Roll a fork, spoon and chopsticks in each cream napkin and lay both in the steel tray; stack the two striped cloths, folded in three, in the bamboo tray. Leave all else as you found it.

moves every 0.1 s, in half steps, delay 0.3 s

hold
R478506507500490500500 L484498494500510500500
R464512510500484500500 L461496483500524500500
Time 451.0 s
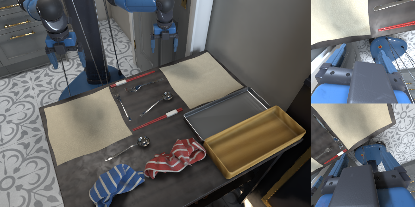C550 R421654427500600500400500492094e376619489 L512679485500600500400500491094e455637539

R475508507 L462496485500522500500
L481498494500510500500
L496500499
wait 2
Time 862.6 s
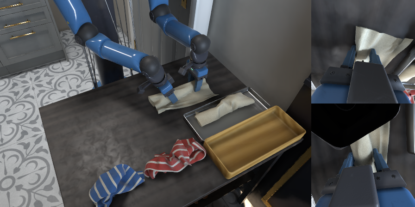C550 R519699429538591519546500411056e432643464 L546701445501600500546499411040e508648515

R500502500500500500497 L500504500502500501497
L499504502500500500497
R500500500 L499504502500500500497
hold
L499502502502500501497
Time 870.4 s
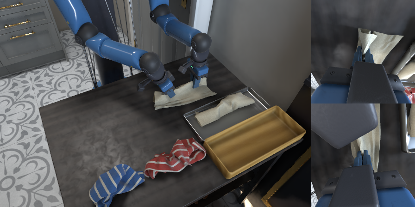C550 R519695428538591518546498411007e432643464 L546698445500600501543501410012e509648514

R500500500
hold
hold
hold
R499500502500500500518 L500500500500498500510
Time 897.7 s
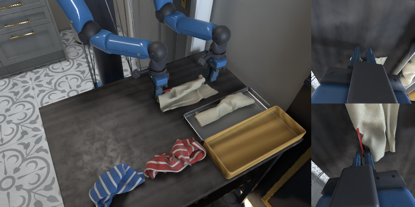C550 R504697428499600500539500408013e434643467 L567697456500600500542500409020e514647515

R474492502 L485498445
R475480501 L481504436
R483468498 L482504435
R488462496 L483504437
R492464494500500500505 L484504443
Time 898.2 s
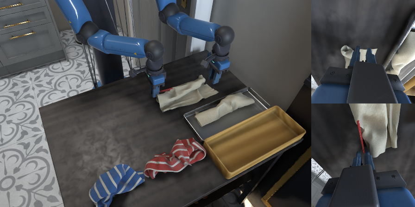C550 R501696429499600500539500408012e432644468 L567693447500600500545500411020e518645508

R513480471500496500500 L490502463
R537498445500494500510
R547506434500492500500
R543506437498492499500
R527502460
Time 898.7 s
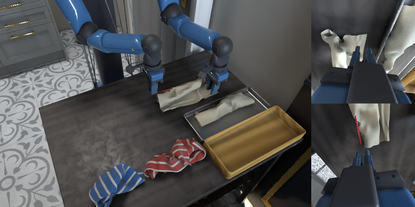C550 R500688424500600500541500409012e432643467 L563694431500600501545501411020e520640498

R509500487
hold
hold
hold
hold
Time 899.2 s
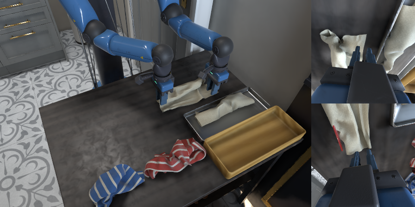C550 R508689413500600500545500410022e442636458 L563694431500600500545500411020e520640498

R512512495501498498500 L508512515
R522522491 L512522529
R525524490 L510522525
R522524493 L507516513
R513524496502500501500 L504512505
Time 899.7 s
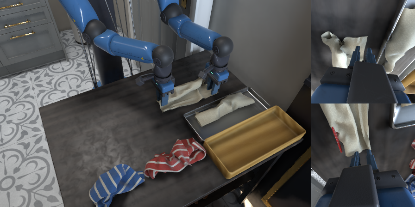C550 R509691412501600500545500411022e442636458 L564696433500600500545500411020e520641499

R508522497 L499510502
R503520499 L497506501
R500518500
R500512500 L500500500
R500504500
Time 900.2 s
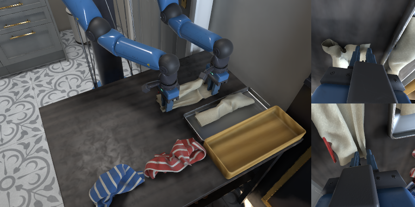C550 R513697411500600501545501411022e447632455 L565700436500600500545500411020e520642502

hold
hold
hold
R499502502 L500502500
L500504500
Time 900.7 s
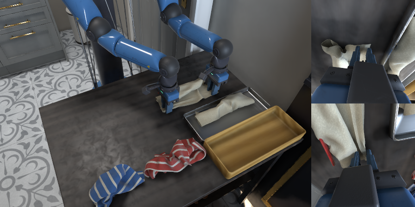C550 R514700411500600501545501411022e448632455 L565700436500600500545500411020e520642502

L500506500
R500500500 L500506500
R500502500 L499506502
R501502498500500500497 L499506502500500500497
R501502498
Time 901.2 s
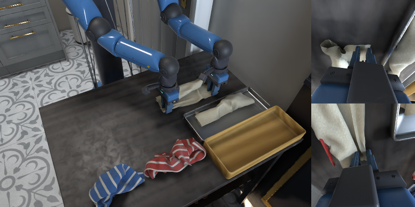C550 R513700411500600501545500411022e447632455 L565701436500600500545500411020e520642502

R501502498500500500497
R500502500500500500497
R500502500
hold
R500502500
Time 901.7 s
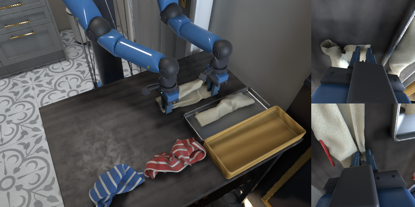C550 R513700411500600501545500411019e448632455 L565701436500600500545500411020e520642502

L499508502
R500504500500500500497 L499508502500500500497
R500504500500500500497 L499506502
R501502498500500500497
hold
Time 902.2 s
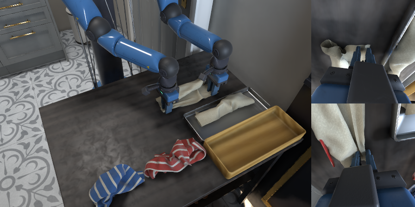C550 R513701411500600501545500411016e448632455 L565701436500600500545500411015e520642502

R500504500500500500497 L500508500500500500497
R500504500
L499506502500500500497
hold
R500502500500500500497 L500506500501500503497
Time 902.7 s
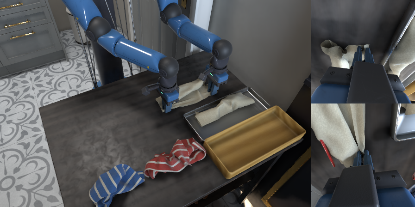C550 R513701411501600501545500411009e448632455 L565701436501600500545499411012e520642502

hold
R500504500500498500504 L499508502500500500507
R500504500
R500504500500500500500 L499506502
hold
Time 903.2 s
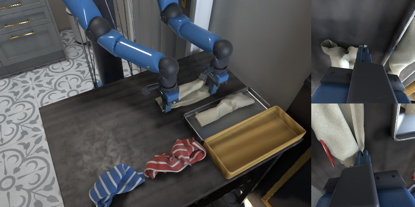C550 R513700411501600500545500411004e447632455 L565701436500600500545500411002e520642502

L499506502502500501497
L499508502
hold
hold
L499506502
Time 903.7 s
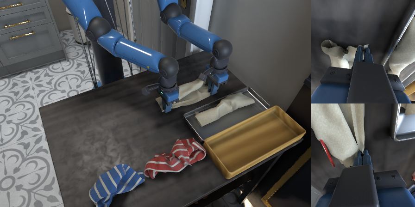C550 R513701411501600500546500411007e447632455 L565701436500600500545500411008e520642502

L499506502500500500506
hold
L499508502
hold
hold
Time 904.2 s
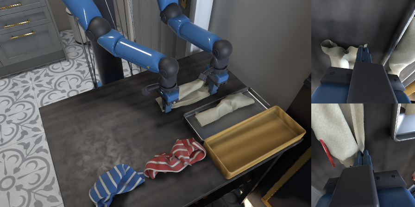C550 R513701411501600500546500411007e447632455 L565701436501600499545499411002e520642502

R500502500500500500497 L499506502501500503497
R500504500
L499508502
R499504502500500500506
R500504500500500500506
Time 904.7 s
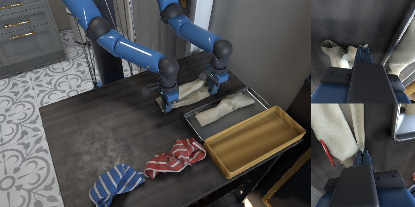C550 R513701411501600500546500411007e447632455 L565701436500600500545500411006e520642502

L499506502
hold
R500502500500500500506 L499508502
hold
hold
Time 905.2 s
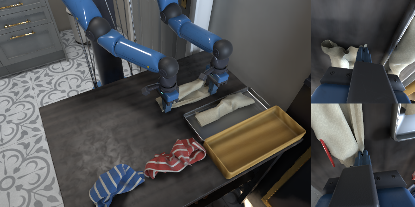C550 R513701411501600500546500411004e447632455 L565701436500600500545500411002e520642502

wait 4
R499484502502502496500 L499490506500500500500
R496466503505502491500 L498470508499498497500
R495458504502502487500 L499456511496498495500
R494456508498502486500 L495454518493500496500
R491456513496500487500 L494454521493500496500
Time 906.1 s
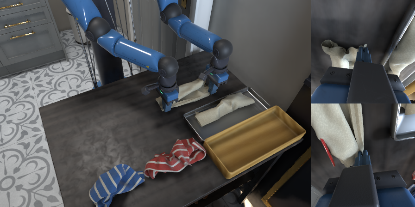C550 R513699411502600500546500411004e446633455 L565700436500600500545500411002e520642502

R489460517496500487500 L493458523491500495500
R489464521497502489500 L489462526491500495500
R486466522496502491500 L487464529493500496500
R486470524495500493500 L487468529493500496500
R488476523495500493500 L485474529493500496500
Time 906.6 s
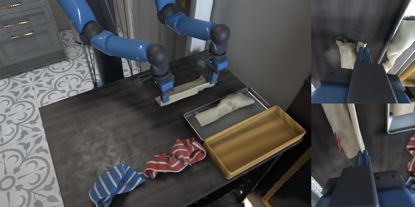C550 R511688414515599499544492411004e438639460 L564688441504600493546492411002e516645509

R492484516 L490482520
R495492509 L496490512498500499500
R498498504500502500500
L500500500
hold
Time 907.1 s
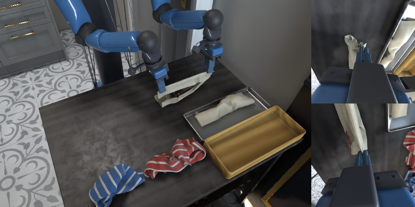C550 R508680420522597494543485411004e431643466 L560680448507599486545485412002e511648516

hold
hold
hold
hold
R494492512496500498500 L495486515498500499500
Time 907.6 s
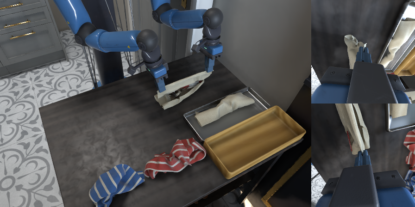C550 R508680420522597494542485410004e431644466 L560679448507599486545484412002e511648517

R486482527493500496500 L488472532495500497500
R483480534493500496500 L485466539493500496500
R482482536495500497500 L484470541495502497500
R482490536 L483480543
R482496536498500499500 L483490543
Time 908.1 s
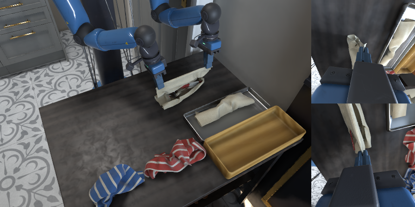C550 R506678424524597491542482411004e429645469 L559676453508598484545482413002e509649519

R483500534 L484496541
R484502532 L484498537
R488502523 L489498526
R493502514 L495498515
hold
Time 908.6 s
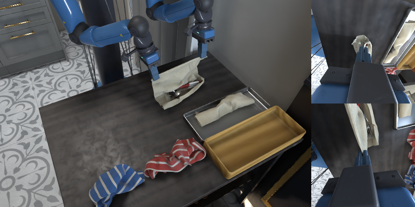C550 R502676433525596489541479411004e422648475 L554672463509598482544480413002e503651528

hold
hold
L502500501
hold
R497502501 L501502503
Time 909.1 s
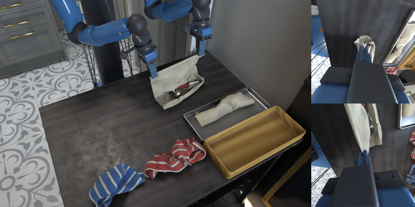C550 R501676436525596489541479411004e420649476 L552671467509598482544480413002e501651531

R491510513505500503500 L493516519503498499500
R481520528509498505500 L483530538508498502500
R476528537510498507500 L477538549510500503500
R476530537510498507500 L477540549509500505500
R479532532511498505500 L482542545509498505500
R483536529509498505500 L485544537510500503500
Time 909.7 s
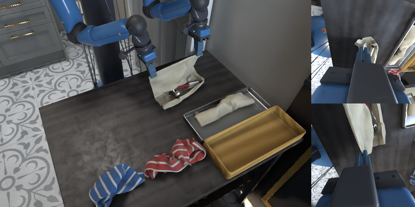C550 R499678439524597492542483411004e418649477 L550675471508598484545482412002e498651534

R486540524508500506500 L486546531510500503500
R486540522508500506500 L487546529510500503500
R488540519509498505500 L492546525510500503500
R490538515507498504500 L494544520507500504500
R491536509505500503500 L495542513505500503500
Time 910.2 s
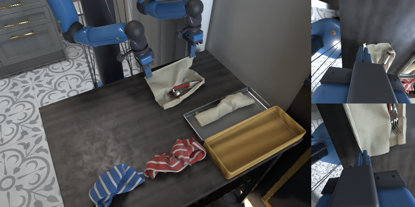C550 R494687448519598501544492411004e413650480 L545686482504600492545491411002e490650542

R492532507504500505500 L497538510506500501500
R494522504 L501526507
R497512501502500501500 L502514505503500499500
R497506501
hold
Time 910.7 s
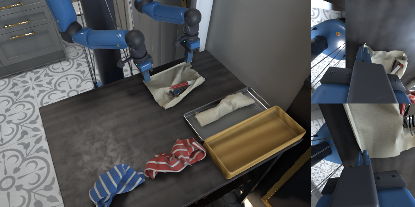C550 R492697452516598507545499411004e411650481 L542697486501600499545498411002e488650545

L502502501
hold
hold
hold
hold
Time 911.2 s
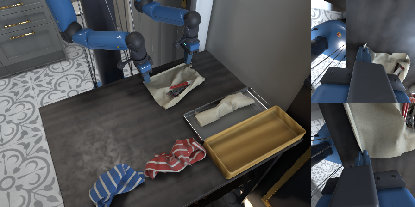C550 R492698453516598508545500411004e411650482 L542699487501600499545499411002e488650545

hold
hold
hold
hold
hold
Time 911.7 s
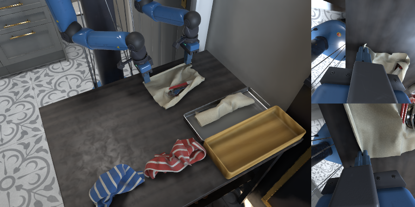C550 R492698453516598508545500411004e411650482 L542699486501600499545499411002e488650545

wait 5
L500504500502500501512
L497508501
L497506501
hold
R501500498
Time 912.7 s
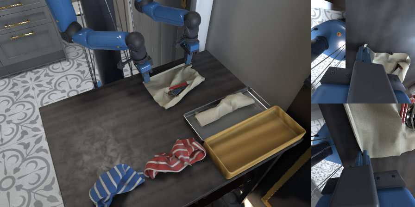C550 R492698453516598508545500411004e411650482 L542700486500600500545500411002e488650545

hold
L497500505
L494500512
L492500516
L492496516
L496474507
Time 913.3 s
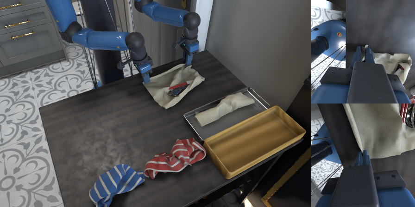C550 R492699452516598508545500411004e411650481 L542700487500600500545500411014e488650545

L499454488502500501507
R500500500 L503458454
L504474426500504500514
L504480412
L502482411500504500500
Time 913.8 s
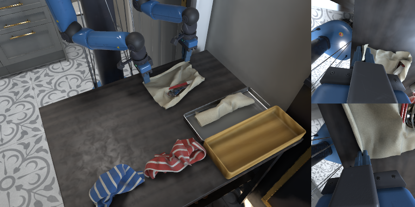C550 R492698452516598508545500411004e411650481 L540695489500600500545500411014e487650546

L505490420500506500500
L506498431500506500500
L508502437499506502500
L508504437499506502500
L508504437498506499500
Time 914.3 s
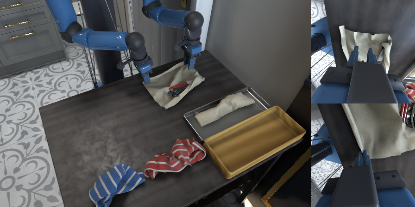C550 R492699452516598508545500411004e411650481 L541690467500600501542501409028e499651531

L508504441498506499500
L503502463
hold
hold
hold
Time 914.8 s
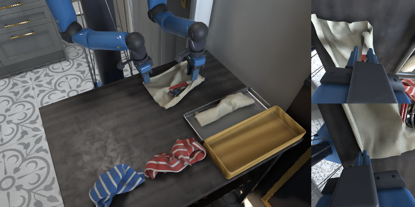C550 R492699452516598508545500411004e411650481 L544691449500600501537501407028e506649518

hold
hold
L496508500500500500497
L491516500500500500497
L490516502
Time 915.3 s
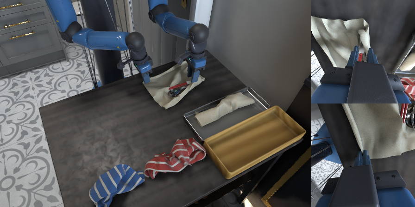C550 R492699452516598508545500411004e411650481 L544691448500600500536500407028e507649517

L491514500500498500497
L494510499
hold
L500502500
hold
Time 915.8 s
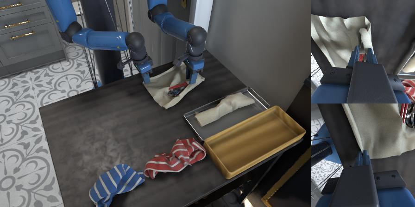C550 R492699452516598508545500411004e411650481 L542694448500600500537500407025e506649518

L499500502500500500497
hold
L500498500
hold
hold
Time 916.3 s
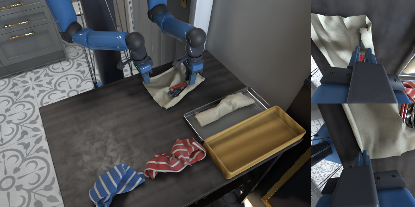C550 R492699452516598508545500411004e411650481 L541695448500600501537500407022e506649518

L500498500
hold
hold
hold
L500502500
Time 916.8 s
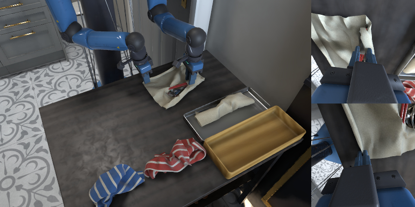C550 R492699452516598508545500411004e411650481 L541695448500600501537500407022e506649518

L500506500
L500508500
L500510500499500502500
L499510502
L499508502
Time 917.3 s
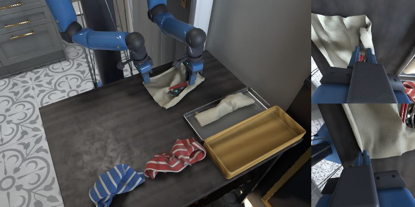C550 R492699452516598508545500411004e411650481 L541696448500600501537500407022e506649518

L498506499
L498504499
hold
L500504500500502500500
hold
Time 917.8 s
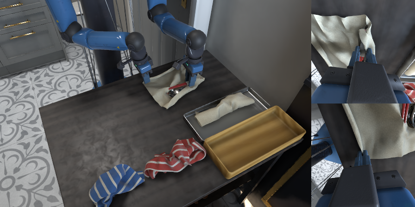C550 R492699452516598508545500411004e411650481 L541698448499600500537500407022e506649518

L499504502500500500500
hold
L499502502500500500494
hold
hold
